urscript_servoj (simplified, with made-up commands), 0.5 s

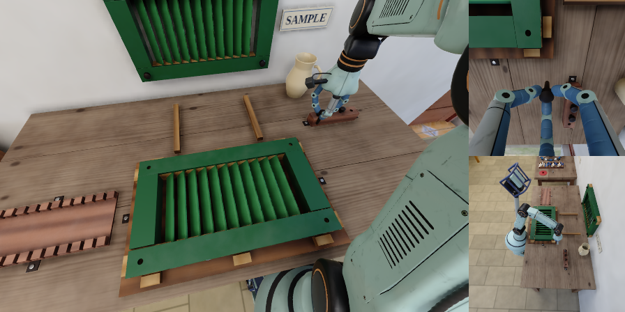R joints 22 5 96 4 69 7, 405 -162 138, 1 -1 -100, 86 -50 1, 18, tips 0 -18 146, 15 8 146, -15 8 146. Torso joints 194. Base. Head -11 56. Camera 47 196 517, 55 -11 -83, -19 -98 0
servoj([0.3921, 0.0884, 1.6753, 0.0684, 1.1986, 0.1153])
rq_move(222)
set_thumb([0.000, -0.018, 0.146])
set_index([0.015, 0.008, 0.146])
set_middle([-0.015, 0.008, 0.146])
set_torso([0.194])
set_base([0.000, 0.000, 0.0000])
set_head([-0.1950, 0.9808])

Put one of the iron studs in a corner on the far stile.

servoj([0.2029, -0.0654, 1.8642, 0.0395, 1.1613, 0.3108])
rq_move(249)
set_thumb([0.000, -0.003, 0.138])
set_index([-0.005, -0.003, 0.134])
set_middle([0.004, -0.002, 0.134])
